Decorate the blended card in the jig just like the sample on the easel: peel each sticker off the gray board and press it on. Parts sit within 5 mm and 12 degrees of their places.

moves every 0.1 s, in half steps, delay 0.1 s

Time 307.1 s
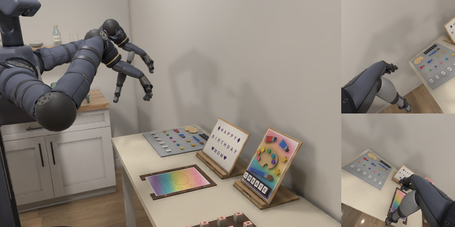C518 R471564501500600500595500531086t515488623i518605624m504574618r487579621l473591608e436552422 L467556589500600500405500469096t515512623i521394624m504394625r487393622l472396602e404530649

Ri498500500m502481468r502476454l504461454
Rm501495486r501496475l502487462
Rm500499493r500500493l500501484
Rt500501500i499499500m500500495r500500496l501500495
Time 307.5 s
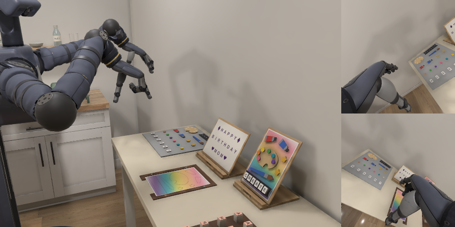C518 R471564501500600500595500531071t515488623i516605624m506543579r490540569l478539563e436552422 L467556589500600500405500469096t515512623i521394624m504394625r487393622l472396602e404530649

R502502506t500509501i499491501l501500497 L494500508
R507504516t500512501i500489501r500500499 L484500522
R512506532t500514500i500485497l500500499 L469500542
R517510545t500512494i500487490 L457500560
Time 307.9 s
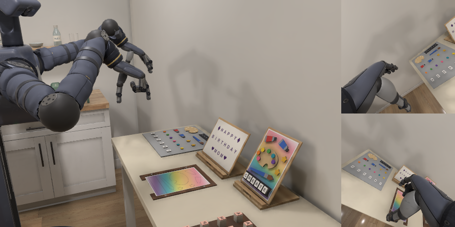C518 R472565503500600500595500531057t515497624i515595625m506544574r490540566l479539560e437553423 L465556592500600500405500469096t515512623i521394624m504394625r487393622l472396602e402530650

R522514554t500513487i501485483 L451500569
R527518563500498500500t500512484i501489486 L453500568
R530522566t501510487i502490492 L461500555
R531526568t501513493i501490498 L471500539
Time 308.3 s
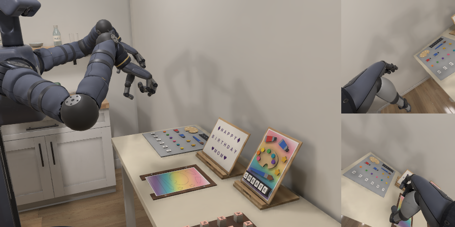C518 R477568515499600500595501532031t516514611i516577608m506544574r490540566l479539560e446557434 L456556606500600500405500469096t515512623i521394624m504394625r487393622l472396602e389533661

R531528570i501489500 L484500522
R531528570t501511499i500495500 L494500508
R531530568499498498500t501504500i500499500
R531532568t500500499i501496498m500500499r500500499l500500499
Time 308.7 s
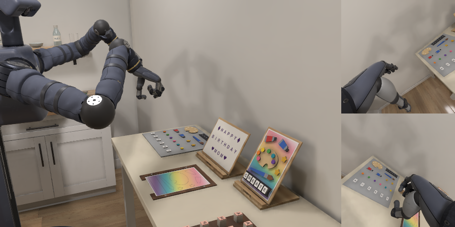C518 R484574530499600500595501532014t517526606i517567608m506544574r490540566l479539560e454561448 L453556610500600500405500469096t515512623i521394624m504394625r487393622l472396602e383534664

R529534568t500495500i501498500m501500500r500501500l501500500
R528536567502498499500t500501500i500498500m500500501
R528538567m500500501r500500501
R529540564
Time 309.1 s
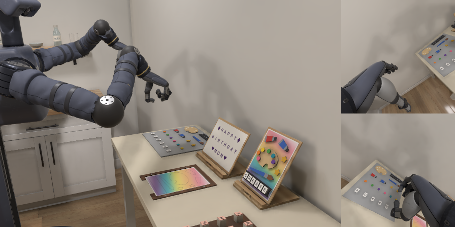C518 R491582544499600500594501534014t517526606i518565608m506543574r490540566l479539560e458564461 L453556610500600500405500469096t515512623i521394624m504394625r487393622l472396602e383534664

R527540563t500503499i500496499m500500499r500500499l500500499
R527544563t501508497i502491496m500500497r500500497l500500498
R526546561t500502499i500498499m500500499r500500499l500500499e504510549
R526548559499498498500t500499501i499503501m500500501r500500501l500500501 Le496494501
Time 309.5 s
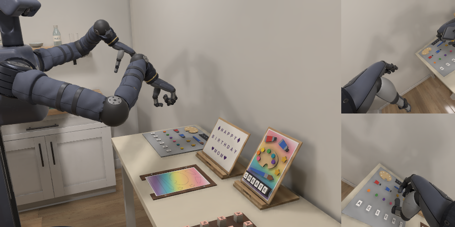C518 R497591558499600500594501534004t518532605i519560605m506543573r490540565l479539558e459568473 L453556610500600500405500469096t515512623i521394624m504394625r487393622l472396602e383534664

R525550557
R524556553502498499500
R522558549
R519560544 L500500500
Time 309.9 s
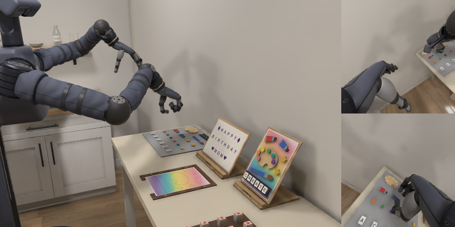C518 R503602570499600500594501535009t517529606i518564607m506543574r490540566l479539560e459570484 L453556610500600500405500469096t515512623i521394624m504394625r487393622l472396602e383533664

R516560537
R514560529
R509554520
R504546513499498498500
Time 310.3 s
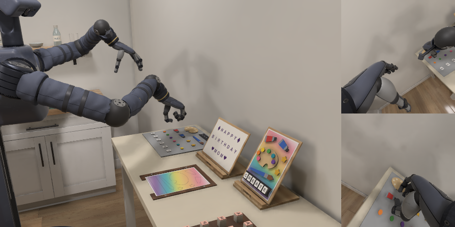C518 R506615577500600500594501535010t517529606i518565608m506543574r490540566l479539560e457575492 L453556610500600500405500469096t515512623i521394624m504394625r487393622l472396602e383533664

R502536506
R501526504
R500516500
hold
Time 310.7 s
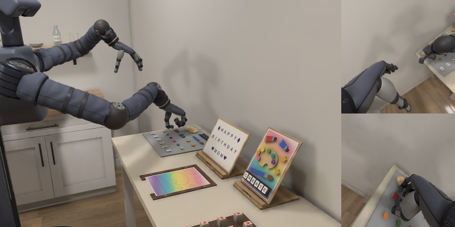C518 R507622579500600499593500536010t517529606i518565608m506543574r490540566l479539560e455578494 L453556610500600500405500469096t515512623i521394624m504394625r487393622l472396602e383533664

hold
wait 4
R503504501503500501500
R504510501503502501500
R502514499
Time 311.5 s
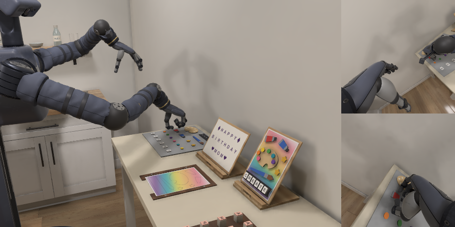C518 R507623579500600500593500536010t517529606i518565608m506543574r490540566l479539560e455579494 L453556610500600500405500469096t515512623i521394624m504394625r487393622l472396602e383533664

R502512499e500498500
R500508500
hold
hold
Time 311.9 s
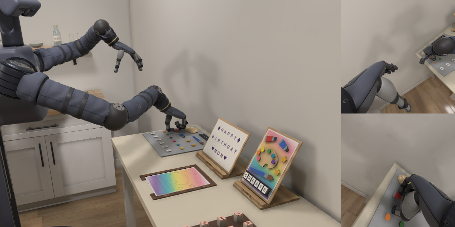C518 R508625579500600500594500535010t517529606i518565608m506543574r490540566l479539560e455579494 L453556610500600500405500469096t515512623i521394624m504394625r487393622l472396602e383533664

hold
Rt500505500i500495500
hold
hold
Rt500498500i500495500
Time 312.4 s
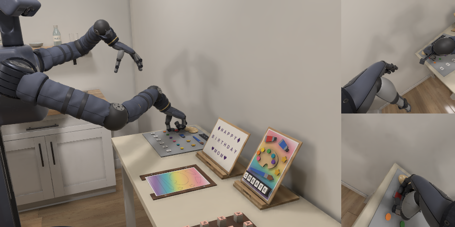C518 R507625579500600501594500535005t517532607i518561608m506543574r490540566l479539560e455579494 L453556610500600500405500469096t515512623i521394624m504394625r487393622l472396602e383533664

Rt500499499i500498499
Rt501502498i501496498m500500498r500500498l500500498
R499496498m500500497r500500497l501500497
R499486498t501504499i501496499m500500497
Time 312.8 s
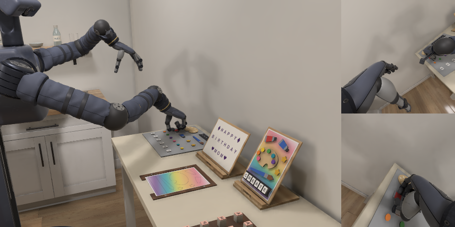C518 R508625579500600500594500535005t517532606i518560608m506543573r490540565l479539559e455579494 L453556610500600500405500469096t515512623i521394624m504394625r487393622l472396602e383533664

R500480494t500504498i501495498m500500497r500500497l501500497
R500480481500498500500t500505498i501494497m500500497r500500497
R500484460500496500500t500506497i501493496m500500497l500500498
R498486437500494500500m500500497r500500497l500501498
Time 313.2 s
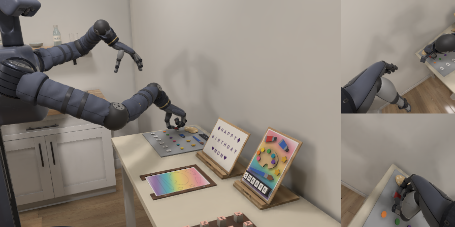C518 R507621576500600501593500536004t518532607i519560608m506543569r490540561l479539556e456578492 L453556610500600500405500469096t515512623i521394624m504394625r487393622l472396602e383533664

R499490418500492500500
R503490406500490500500t500507497i501493497m500500497r500501497l500501498e498494404
R505494399500488500500e494490399
R504496398499488503500m500500497r500501498l500501498e487490401
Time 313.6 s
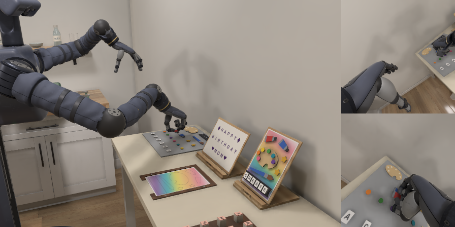C518 R507619558500600501591499542004t518532607i518559608m506544566r490540559l479540553e456578475 L453556610500600500405500469096t515512623i521394624m504394625r487393622l472396602e383533664

R506496397499490503500e482488405
R509496398500490500500e476484409
R509500398500490500500t500507496m500501499r499501499l500501499e473480412
R511500400500490500500
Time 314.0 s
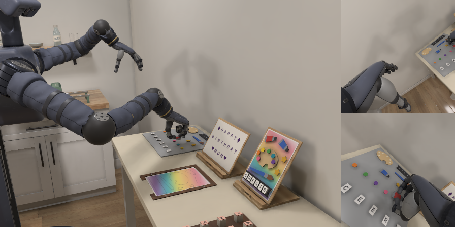C518 R508619536500600500587500549004t518532607i518559608m506544564r490541557l478541552e451575454 L453556610500600500405500469096t515512623i521394624m504394625r487393622l472396602e383533664

R513500399501490502500
R515502398501488502500m500501499r500502499
R517502398500490500500
R518504400500490500500
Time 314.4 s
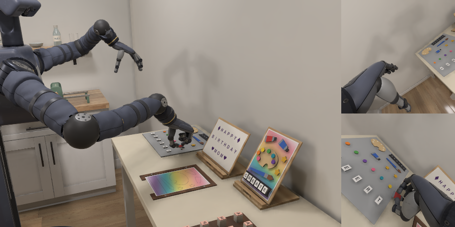C518 R511619515500600501583500556005t518532607i518559608m506545563r490543556l478542551e444571438 L453556610500600500405500469096t515512623i521394624m504394625r487393622l472396602e383533664

R518506401500490500500
R520506401500490500500
R520508407500490500500
R519510418500492500500
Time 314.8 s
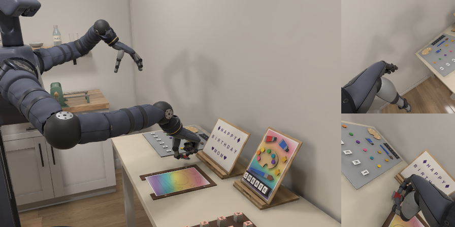C518 R515620493500600501579500561005t518532607i518559608m506545562r490543556l478542551e437566427 L453556610500600500405500469096t515512623i521394624m504394625r487393622l472396602e383533664

R515514436498492501500
R512514458
R505510477500498500500
R501506491
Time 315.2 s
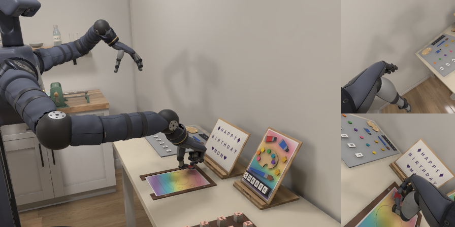C518 R518623481500600500576500565005t518532607i518559608m506545562r490543556l478542551e434565423 L453556610500600500405500469096t515512623i521394624m504394625r487393622l472396602e383533664

hold
hold
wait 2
R501506502
R503514503
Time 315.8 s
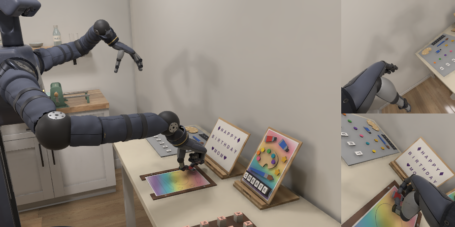C518 R518623481500600500576500565005t518532607i518559608m506545562r490543556l478542551e433565423 L453556610500600500405500469096t515512623i521394624m504394625r487393622l472396602e383533664

R503514501
R503508501
R500504500
hold
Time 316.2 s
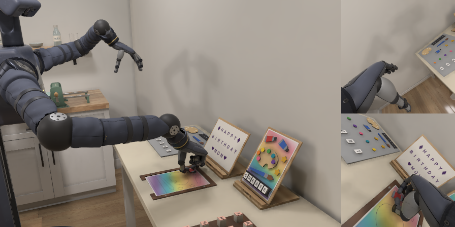C518 R518626481500600500576500565005t518532607i518559608m506545562r490543556l478542551e434566424 L453556610500600500405500469096t515512623i521394624m504394625r487393622l472396602e383533664

hold
hold
hold
Rt500504498i501496498
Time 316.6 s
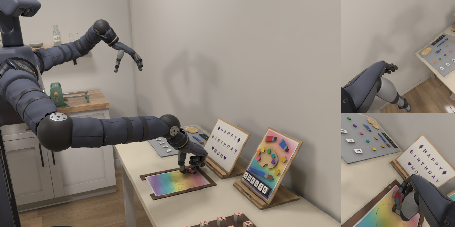C518 R518626481500600500576500565005t518532607i518560608m506545562r490543556l478542551e434566424 L453556610500600500405500469096t515512623i521394624m504394625r487393622l472396602e383533664

Rt499500500i500499500
R500496500t500498500i500502500
R497492499t500497500i499503500
R491492486t500495500i499506500m500500501
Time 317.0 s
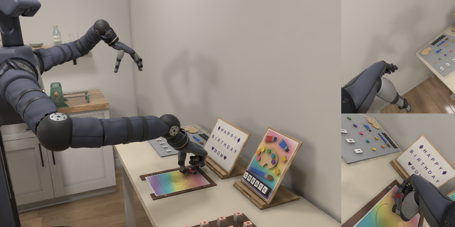C518 R518626481500600500576500565005t517532607i518560608m506545562r490543556l478542551e434566424 L453556610500600500405500469096t515512623i521394624m504394625r487393622l472396602e383533664

R484496476i499506499m500499505r500499502l500500503
R487502479m500499506r500498506l500499504
R495506491m500500506r500498504l501497505
R500506500i500501500m500500506r500498506l501498505
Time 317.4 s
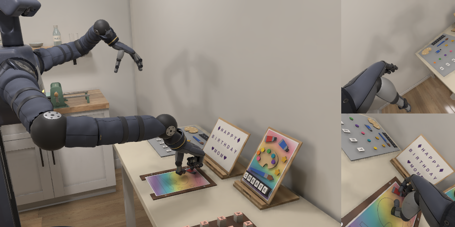C518 R516625477500600500576500565013t517527607i517566608m506544566r490542558l478542553e431564421 L453556610500600500405500469096t515512623i521394624m504394625r487393622l472396602e383533664

R501504502t500500499m500500505r500499505l500500503
Rm500499504r500499505l500500503
R500504500r500500502
R500506500r500500501
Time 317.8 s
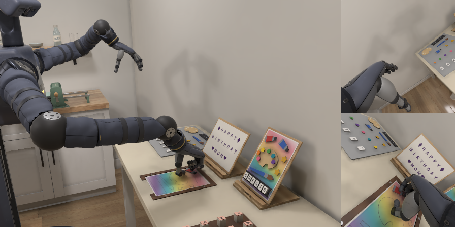C518 R516626477500600501576500565013t517527606i517567607m506544573r490540565l478540558e431564421 L453556610500600500405500469096t515512623i521394624m504394625r487393622l472396602e383533664

Rm500500501
R499506498i500501502
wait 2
R497498499t500501500i500500501
R498488501t500504499i500497499m500500498r500500499l501500499
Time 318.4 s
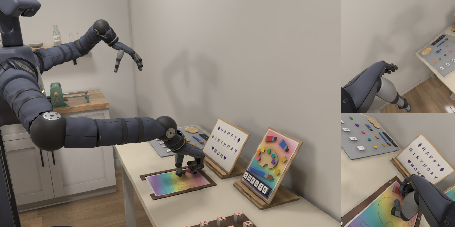C518 R516626477500600501576499565013t517527606i518566607m506544574r490540566l478539559e431565421 L453556610500600500405500469096t515512623i521394624m504394625r487393622l472396602e383533664

R496482514498502501500t500506498i500494498m500500497r500500497l501500497
R493478530500506500500t501506498i501494498m500500497e507488502
R486480553500510500500t500504499m500500497r500500497
R482482573500512500500t500497502i500503502m500500502r500500502l500500502
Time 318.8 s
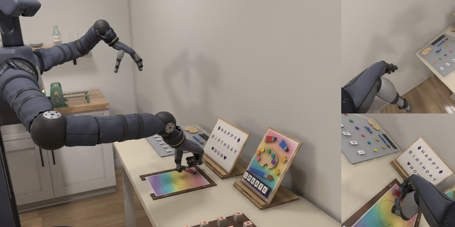C518 R515623480500600500577500564005t518532604i518562606m506544572r490540563l479539557e432563421 L453556610500600500405500469096t515512623i521394624m504394625r487393622l472396602e383533664

R480486593500514500500i499504502m500500502r500500502l500500502
R484488604500516500500m500500504
R488492611500518500500r500500502l500500502
R492494612500518500500
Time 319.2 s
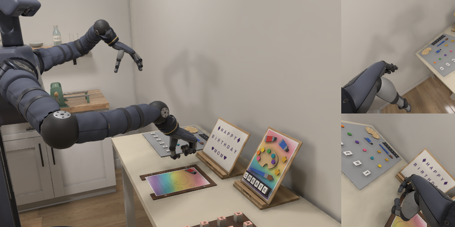C518 R512620499500600500583500555009t518530606i518564608m506543573r490540565l479539558e437566427 L453556610500600500405500469096t515512623i521394624m504394625r487393622l472396602e383533664

R501496611500518500500
R509498611500518500500
R519502610500518500500e547520598
R526506605499516498500
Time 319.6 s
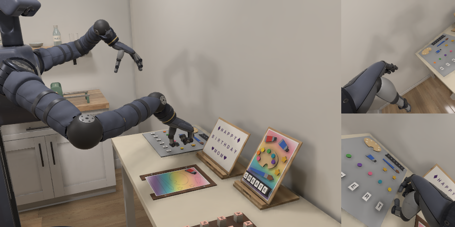C518 R512619523499600500590500544010t518529606i518565608m506543574r490540566l479539560e447573443 L453556610500600500405500469096t515512623i521394624m504394625r487393622l472396602e383533664

R530508591499514498500
R529512575500512500500
R523516551500510500500
R514518529499506498500
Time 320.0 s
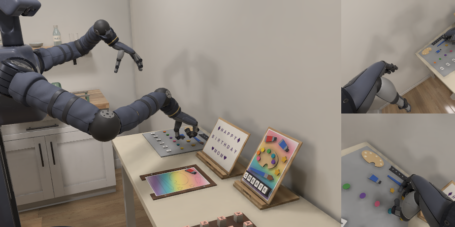C518 R518621542499600500594501534010t518529606i518565608m506543574r490540566l479539560e454576464 L453556610500600500405500469096t515512623i521394624m504394625r487393622l472396602e383533664

R506512511
hold
R500500500
hold
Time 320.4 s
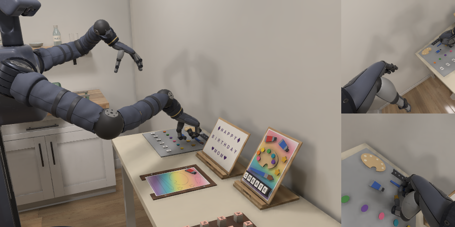C518 R520623546500600500595500531010t518529606i518565608m506543574r490540566l479539560e455577469 L453556610500600500405500469096t515512623i521394624m504394625r487393622l472396602e383533664

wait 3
R499508498502502499500
R499516498
hold
R500504500
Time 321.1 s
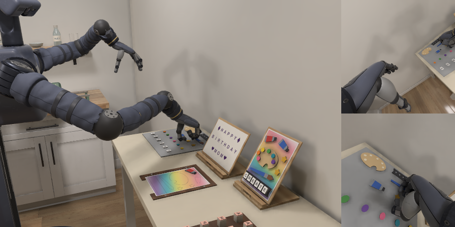C518 R520625546500600500595499531010t518529606i518565608m506543574r490540566l479539560e455578469 L453556610500600500405500469096t515512623i521394624m504394625r487393622l472396602e383533664

hold
hold
Rt500505500i501495500
hold
Ri501495500
